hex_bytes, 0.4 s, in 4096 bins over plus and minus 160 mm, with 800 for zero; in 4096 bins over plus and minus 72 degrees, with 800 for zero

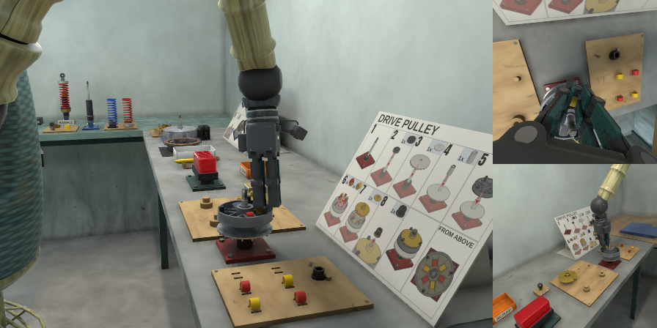R 40 271 837, 6 98 -19, -20 -18 -96, 13. Camera 1186, 0 23 97, 100 0 0

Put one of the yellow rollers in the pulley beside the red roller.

7F984B8459067FC825ED5
